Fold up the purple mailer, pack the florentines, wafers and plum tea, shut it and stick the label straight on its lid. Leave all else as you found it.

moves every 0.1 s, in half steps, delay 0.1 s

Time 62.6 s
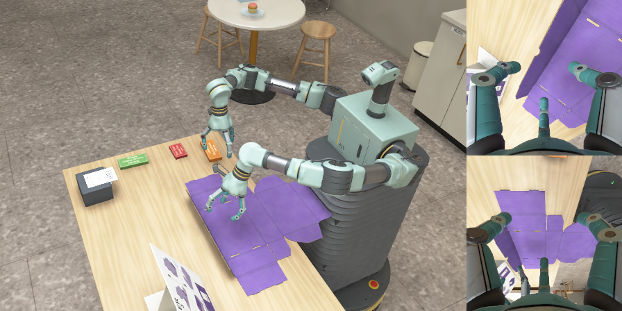C541 R504790586507599484599492492114t500435647i557533647m443533646e530752656 L505797513463591483505520598085t500551646i544475647m456474646e588733488

hold
L492506498
hold
hold
hold
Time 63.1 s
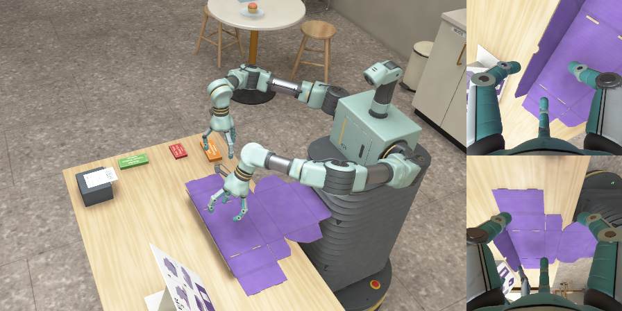C541 R503790586507598484599491492114t500435647i557533647m443533646e530752655 L504798513463592483505520598085t500551646i544475647m456474646e588733488

hold
hold
hold
hold
hold
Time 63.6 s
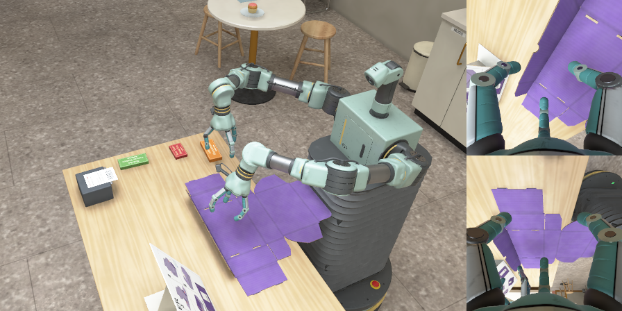C541 R504790586507599484599492492114t500435647i557533647m443533646e530752655 L505798513463591483505520598085t500551646i544475647m456474646e588733488

R510502501497500499500t500501500m501499500 L507498500500498500500t500499500m501501500
R538526513485502495500t500509500i492495500m509495500 L518500503499486494500t500497500i496502500m504503500
R571554526471502489500t500512500i490494500m511494500 L528504509497470488500t500490499i487507498m512508498
R597574536460504484500i490494500m511494500 L536506514495460484500t500496500i495503500m505503500
R609578541458504483500t500506500i490494500m511494500 L539506515497456483500t500501500i503499500m497498500
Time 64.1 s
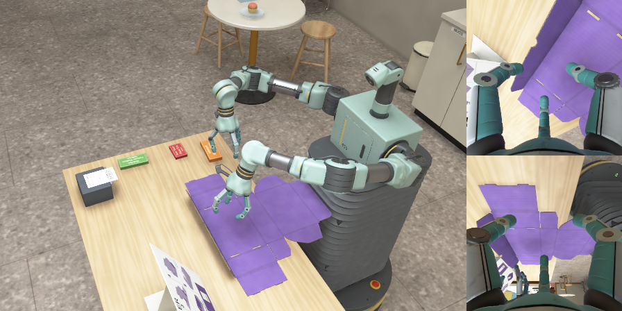C541 R513798589512595472599486493093t500446647i548528647m453527646e534763667 L509799514471593478493521597068t500544646i536479646m464480646e587732492

R613578539458504483500t500503500i490494499m511494498 L541508511497456483500m494496501
R615578535460502484500t500504500i490494496m511494494 L541510507499454482500
R616578533460502484500t500506500i490494491m510494490 L540510505501454481500
R615578531459502482500t500510497i490494488m505497494 L539510508502454480500t500501500
R612582530458504483500t500512493i496498494m504498494 L536510507503456482500
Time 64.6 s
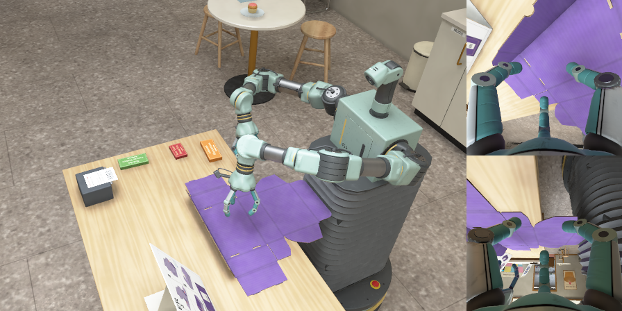C541 R540817597523578442595470498060t500456645i530517636m469518638e552778692 L518801516495596471461525589080t500548646i542476646m458476646e583731500

R609584525458504483500t500512490i497498495m503498496 L536510507503456482500
R608590519458504483500t500507493 L534510503504456484500
R603596510457504481500t500503495m501499498 L533508502506456483500
R593602502457504481500t500501497 L531510501508456482500
R581608492455504482500t500502499i499500500 L529510502509456483500
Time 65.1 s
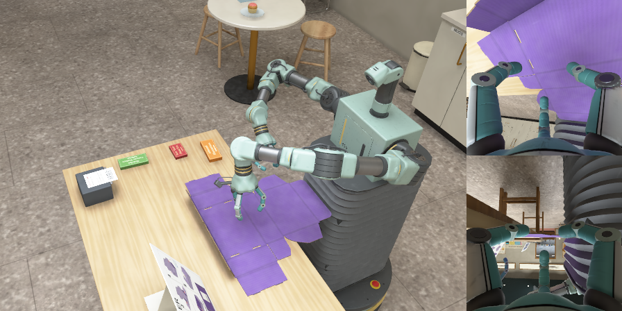C541 R560834599530555422591459506050t500466635i529516634m472516634e569777706 L525803517514596476440528575081t500549646i542476646m458476646e581734504

R565614481456504484500t500502502i494497498m505497498 L528510500509456483500
R550612471458506483500t500499501i500501500m499500500 L529510497510456485500
R532578475471504489500t500500499i499500500m501500500 L526508497511456487500
Rt500500497i503502501m498502501 L526510497513456486500
R506506494496500500500t500501498 L523508496514456488500
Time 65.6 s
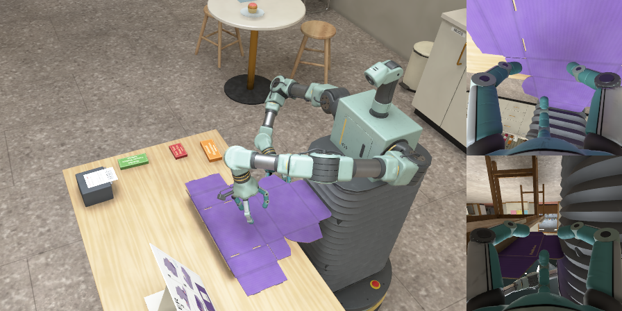C541 R570854595533529410586452515048t500467635i527516633m473516633e574798702 L530806518531595491421531554081t500549646i542476646m458476646e580739503

L522510494514456488500
Rm499500500 L518510494515456489500
L517510493515456489500
L514510492516454491500
L513510490516456491500
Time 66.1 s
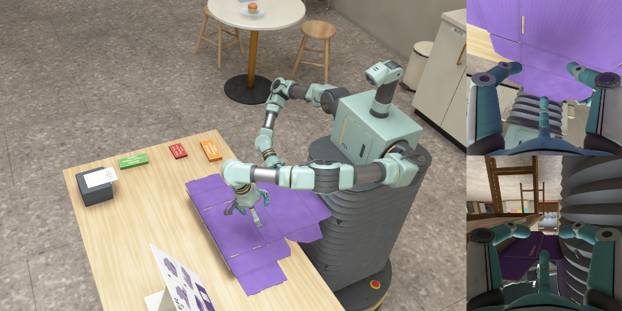C541 R570854595533529410586452516049t500467634i528517634m472516634e574798702 L534809517538591513410533529081t500549646i542476646m458476646e581745497

L510510490517456493500
L508510491518456494500
L503510489519454496500
L500512488519454496500
L497512488520456498500
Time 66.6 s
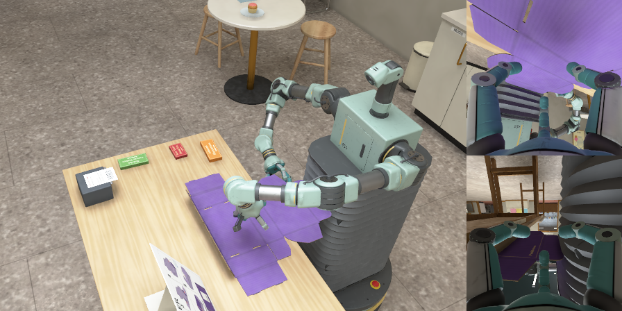C541 R570854595533529410586452516049t500467634i528517634m472516634e574798702 L534811515532586540407536499081t500549646i542476646m458476646e585751486

L495512487518456499500
L492510486519456501500
L489510485519456501500
L485510486520456502500
L482510485518456503500
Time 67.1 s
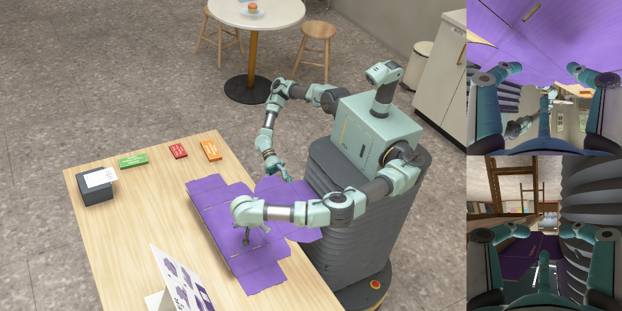C541 R570854595533529410586452516049t500467634i528517634m472516634e574798702 L531814513518580558410537476081t500549646i542476646m458476646e591759476

L478512485519456505500
L473512485517456506500
L468512484517454506500
L462510483517454509500
L459510482517454509500
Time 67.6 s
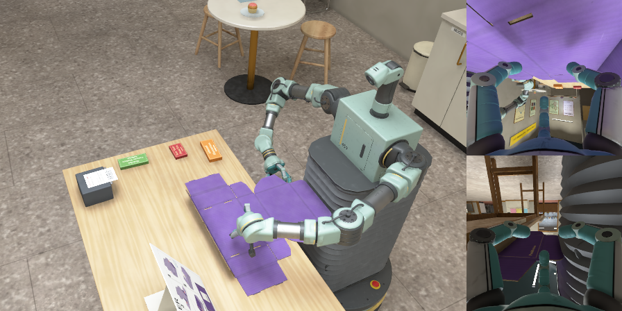C541 R570854595533529410586452516049t500467634i528517634m472516634e574798702 L524817511493572569421539453081t500549646i542476646m458476646e598767468

L455512482516456512500
L452512481516456512500
L451514482515458510500
L465518488511470507500
L483526494505484504500
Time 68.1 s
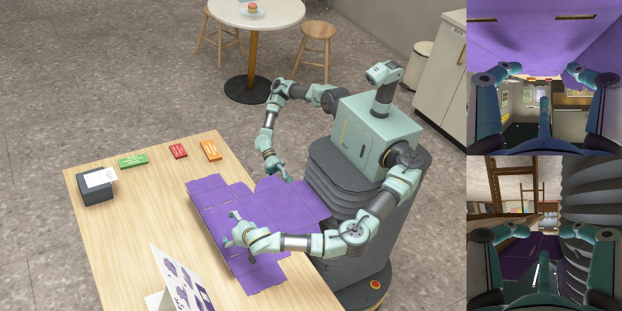C541 R570854595533529410586452516049t500467634i528517634m472516634e574798702 L512820507467562571436540435081t500549646i542476646m458476646e602775464

L499530498
L502526499
L503522501
L503516501
hold
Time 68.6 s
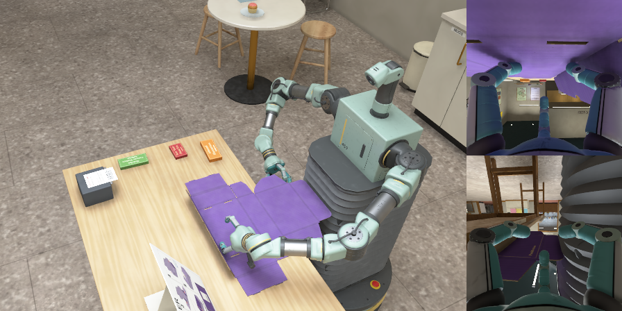C541 R570854595533529410586452516049t500467634i528517634m472516634e574798702 L511825506464562570437539433080t500547646i541475646m458476646e603779465

L505512501t500502501
Li501501501
Lt500503501i502502501
hold
Lt500504501
Lt500505501i503503501
R500498500
Li504503500
Lt500505500i504503500
Lt500506500
Li504503500
L504512502i505503500
Lt500506501
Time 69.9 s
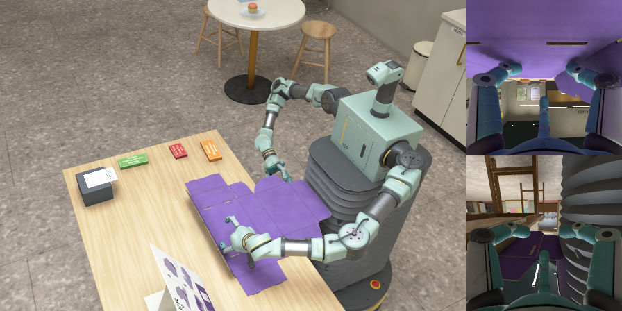C541 R570854595533529410586452516049t500467634i528517634m472516634e574798702 L511825506464562570436538433079t500547646i541475646m458476646e603779465

Rt500517502i492495504m508495504
Rt500510508 Lt500507501
Rt500511507m508495504 Li506503501
Rt500514503i492495503m508495503
Rt500518498i492495502m508495502
Rt500517497i492495502m508495502 Lt500507500i506503500
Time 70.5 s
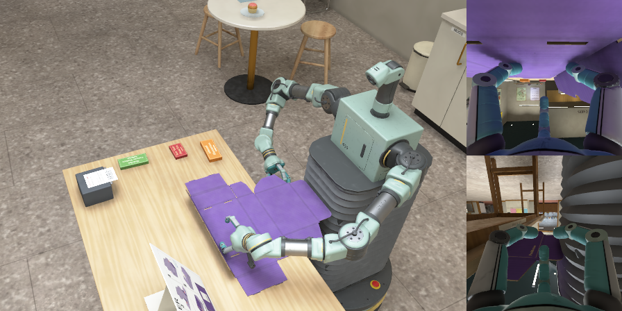C541 R570854595533529410586452516018t500490641i518510639m483510640e574798702 L512824506464562570437539433079t500548647i541476647m458476646e603779465

Rt500509499i492495502m509495502 Lt500508500
Rt500503501i491495501m509495501 Li507503500
Rt500498505i491495501m509495501 Lt500508501
Rt500495506i491495500m508496501
Rt500495505i494497501m505498501
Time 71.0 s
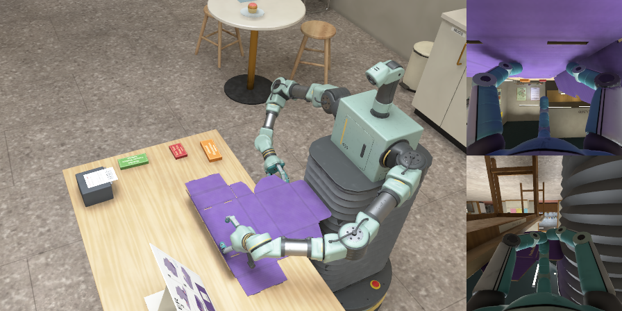C541 R570854595533529410586452516001t500496643i509505644m491505645e574798702 L512824506464562570437539433080t500548646i541476647m458476646e603779465

Ri497499502m503499502
Ri498500502m502500501 Li507503500
Li508502500
R507498480 Lt500509500
R520500447
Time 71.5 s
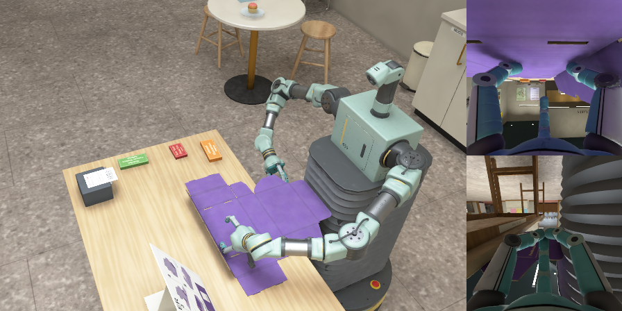C541 R570854595533529410586452516002t500492646i508504647m492504647e574798702 L512824506464562570437539433080t500548647i541476647m458476646e603779465

R532500415
R538500397 Lt500509501
R540500394
R540500394e448544431 Li509502500
R535492401502500499500e439528427
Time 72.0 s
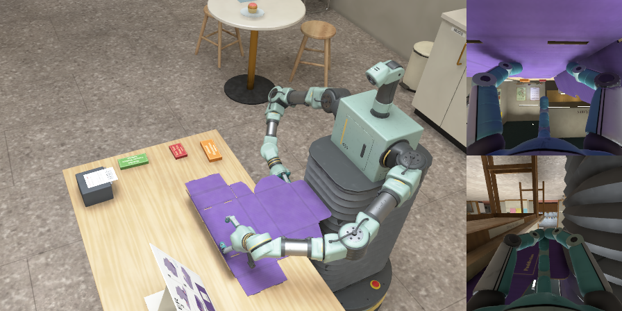C541 R578854574533529410586452516002t500492646i508504647m492504647e568809691 L512824506464562570437539433080t500548647i541476646m458476646e603779465

R528478412504502495500
R514454432506504487500
R499426454509508479500
R482408469511510471500
R472404472512512465500
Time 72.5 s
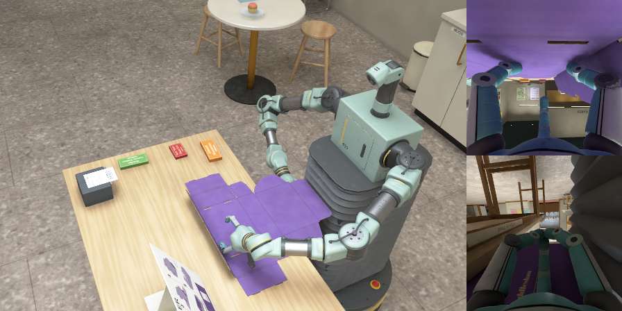C541 R580844560532529410581443511002t500492646i508504647m492504647e551803678 L511824506464562570437539433080t500548647i542476646m458476646e603779465

R464414470515512461500 Li509501500
R459422466515512459500 Li509501501
R455428461515512459500
R452434456515514459500 Lt500509500
R445444449516516460500 Li510501500
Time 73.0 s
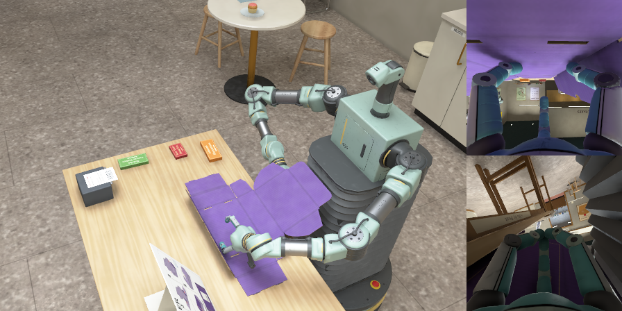C541 R573828554532529410563423498002t500492646i508504647m492504647e539786670 L511824506464562570437539433080t500548647i541476647m458476646e603779465

R435460436519518461500
R428472426522520462500
R425478421523520464500
R428480431524520465500 Li511500500
R439482450527518466500 Lt500507500
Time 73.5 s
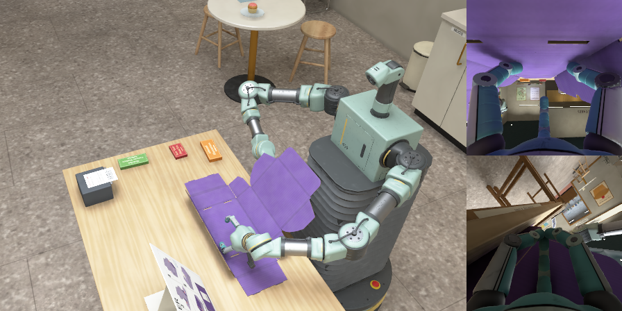C541 R558821540528534410537410478002t500492646i508504647m492504647e530774655 L511824506464562570437539433080t500549646i541477647m458476646e603779465

R446484466529518467500
R450486478530518469500m502499499 Li511499500
R451488480531518470500m502499499
R452492477532518472500m501498499 Lt500506501
R457498469537514476500
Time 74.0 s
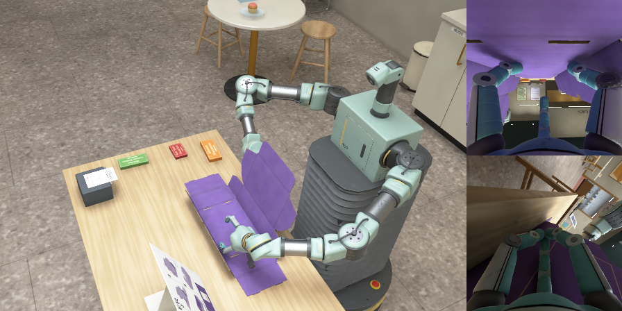C541 R547819533525546415511411455001t500492647i508504647m494505647e527758644 L511824506464562570437539433080t500549646i541477647m458476646e603779465

R464510458542510485500m500497499 Li512498500
R468514452546506492500 Lt500505501
R467514450547504498500
R459504457548502503500 Li512498500
R450492466548500507500m500499499e541424375
